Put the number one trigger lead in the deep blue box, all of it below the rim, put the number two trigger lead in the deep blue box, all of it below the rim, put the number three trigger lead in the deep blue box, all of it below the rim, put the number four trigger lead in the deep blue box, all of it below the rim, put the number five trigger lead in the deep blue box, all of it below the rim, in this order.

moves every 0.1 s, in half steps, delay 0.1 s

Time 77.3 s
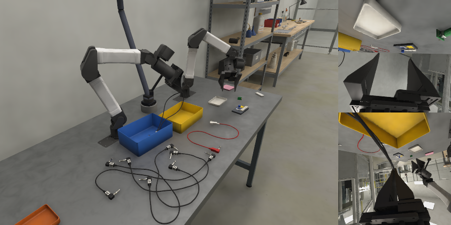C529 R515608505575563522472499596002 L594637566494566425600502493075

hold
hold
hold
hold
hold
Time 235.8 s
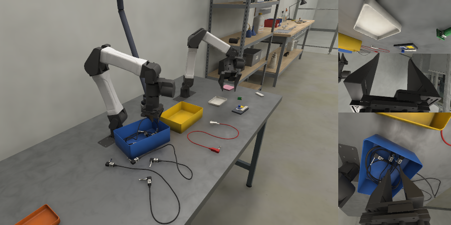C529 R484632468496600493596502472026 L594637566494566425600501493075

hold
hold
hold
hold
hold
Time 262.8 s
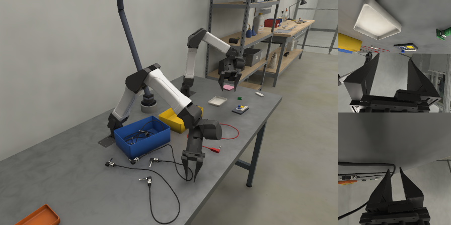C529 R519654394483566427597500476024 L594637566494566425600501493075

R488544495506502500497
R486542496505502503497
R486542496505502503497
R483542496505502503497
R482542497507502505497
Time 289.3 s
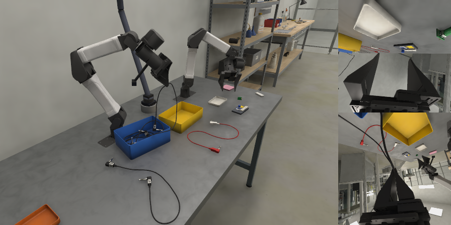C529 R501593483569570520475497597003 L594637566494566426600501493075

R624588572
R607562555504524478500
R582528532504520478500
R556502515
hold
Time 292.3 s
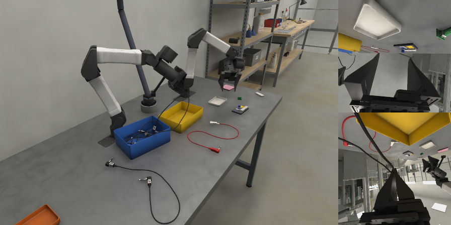C529 R519609495576563513484499599003 L594637566494566426600501493075

hold
hold
hold
hold
hold
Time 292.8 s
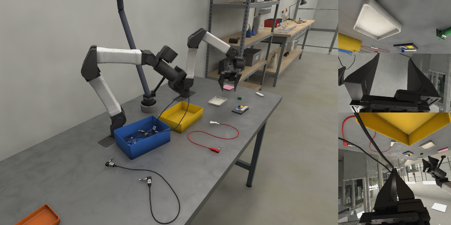C529 R519609495576563513484499599003 L594637566494566426600501493075

hold
hold
hold
hold
hold
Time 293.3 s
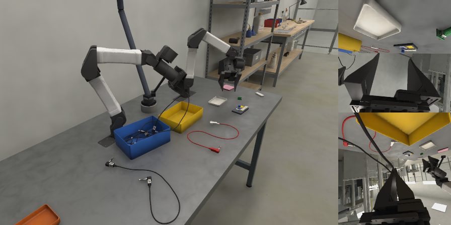C529 R519609495576563513484499599003 L594637566494566426600501493075

hold
hold
hold
hold
hold
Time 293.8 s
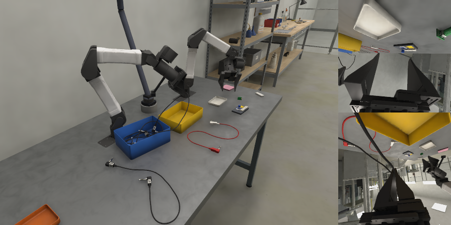C529 R519609495576563513484499599003 L594637566494566426600501493075

hold
hold
hold
hold
hold
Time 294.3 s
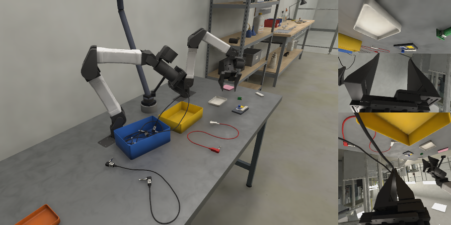C529 R519609495576563513484499599003 L594637566494566426600501493075

hold
hold
hold
hold
hold
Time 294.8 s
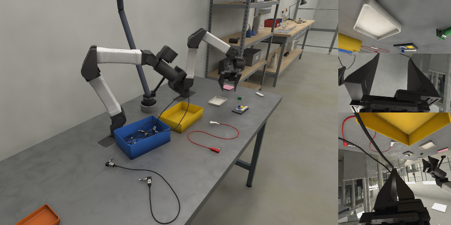C529 R519609495576563513484499599003 L594637566494566426600501493075

hold
hold
R505504503
R501500507500494500500
R493494517499484501500
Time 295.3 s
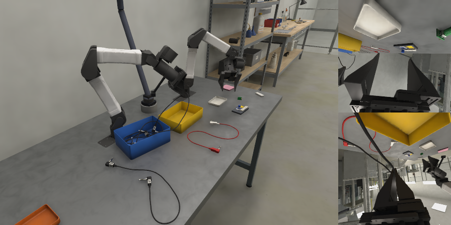C529 R519609495576563513484499599003 L594637566494566426600501493075

R475482532497462505500
R457468548497438508500
R441452563497420508500
R435442571498410507500
R436452564498418504500
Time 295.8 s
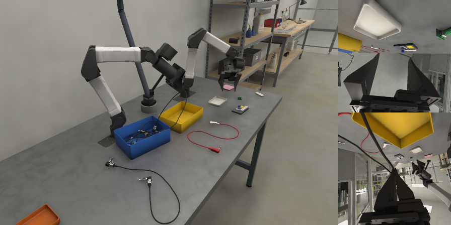C529 R514604501569566531459500591003 L594637566494566426600501493075

R440466553500432503500
R454484538500452503500
R467492523
R479490516501480501500
hold
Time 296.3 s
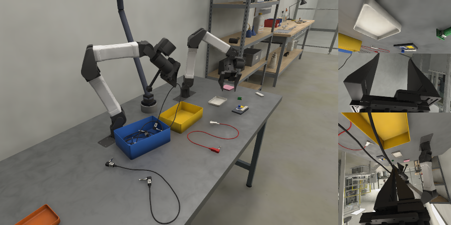C529 R508602507557567547437499577003 L594637566494566426600501493075

hold
R495486507
hold
hold
hold
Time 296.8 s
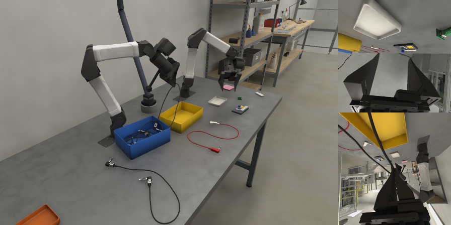C529 R507601508555568549434499575003 L594637566494566426600501493075

hold
hold
hold
hold
hold
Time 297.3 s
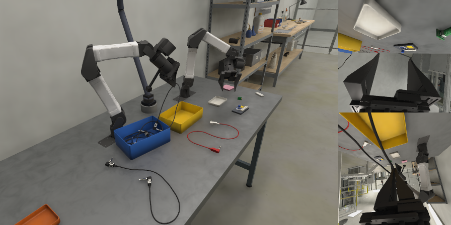C529 R507601508555568549434499575003 L594637566494566426600501493075

hold
hold
hold
hold
hold
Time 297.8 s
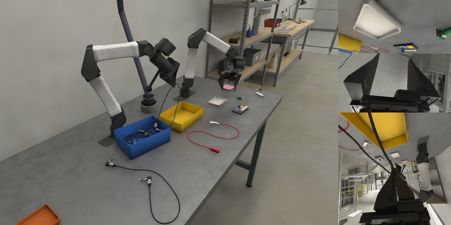C529 R507601508555568549434499575003 L594637566494566426600501493075

hold
hold
hold
hold
hold
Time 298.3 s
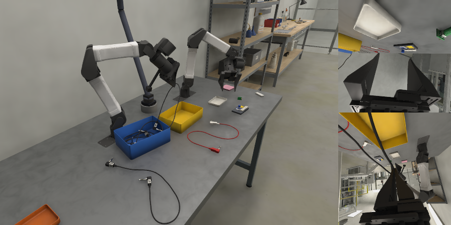C529 R507601508555568549434499575003 L594637566494566426600501493075

hold
hold
hold
hold
hold
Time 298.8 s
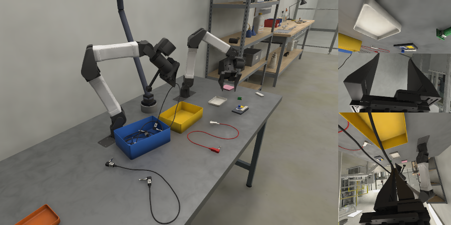C529 R507601508555568549434499575003 L594637566494566426600501493075

hold
hold
hold
R473488484496490504500
R446492460490486509500
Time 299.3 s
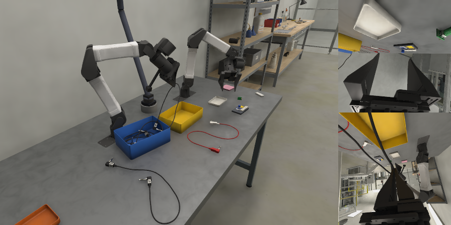C529 R507601507555568549434499575003 L594637566494566426600501493075

R407504422478478520500
R372518389467474529500
R348548373457468538500
R334578372450464547500
R339602384450460549500
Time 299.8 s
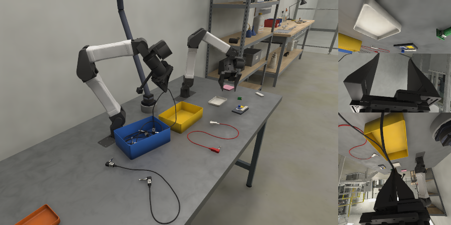C529 R494604491544580541430503571003 L594637566494566426600501493075

R348624389449458551500
R362624392453456544500
R378614395458454531500
R386602398468456521500
R394592404475460511500
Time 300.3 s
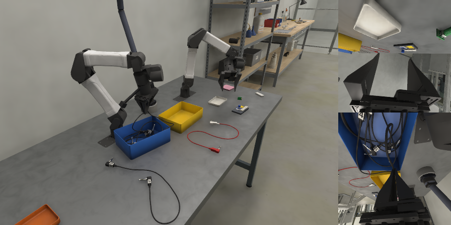C529 R469625472515596524418498557003 L594637566494566426600501493075

R410582414480466507500
R430572423484472503500
R451568429486484502500
R468568430489496502500
R480564435489504502500
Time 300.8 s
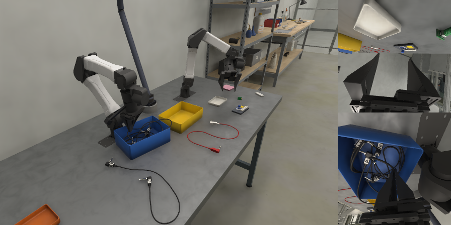C529 R453640458507598517415497553003 L594637566494566426600501493075

R488554444490506501500
R497538457490504498500
hold
hold
hold
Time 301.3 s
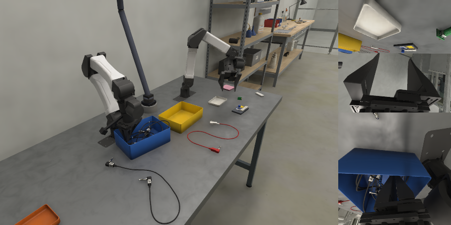C529 R450648451508599513418499558003 L594637566494566426600501493075

hold
R499506496499498501500
hold
hold
hold
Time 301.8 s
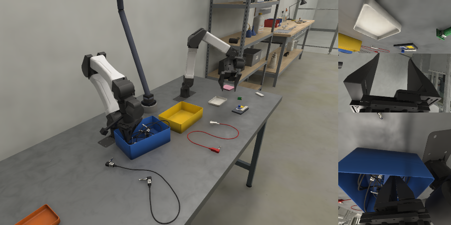C529 R451648451508599512418500557003 L594637566494566426600501493075

hold
hold
hold
hold
hold
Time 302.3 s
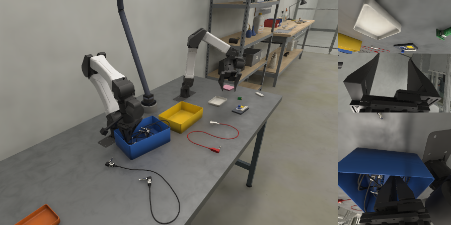C529 R451648451508599512418500557003 L594637566494566426600501493075

hold
hold
hold
hold
hold
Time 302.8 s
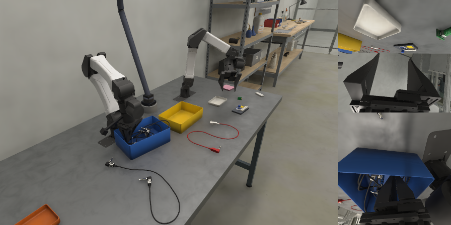C529 R451648451508599512418500557003 L594637566494566426600501493075

hold
hold
hold
hold
hold
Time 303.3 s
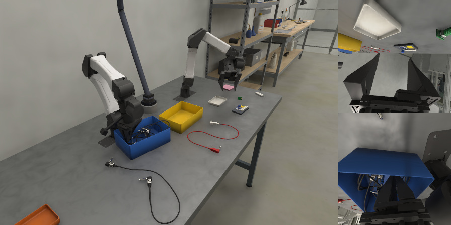C529 R451648451508599512418500557003 L594637566494566426600501493075

hold
hold
hold
hold
hold
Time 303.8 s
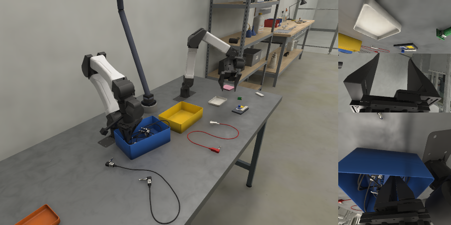C529 R451648451508599512418500557003 L594637566494566426600501493075

hold
hold
hold
hold
hold
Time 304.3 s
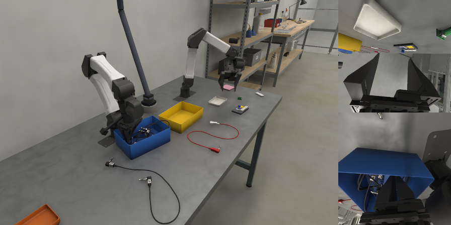C529 R451648451508599512418500557003 L594637566494566426600501493075

hold
hold
hold
hold
hold
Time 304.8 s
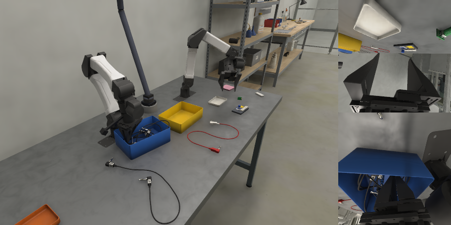C529 R451648451508599512418500557003 L594637566494566426600501493075

hold
hold
hold
hold
hold
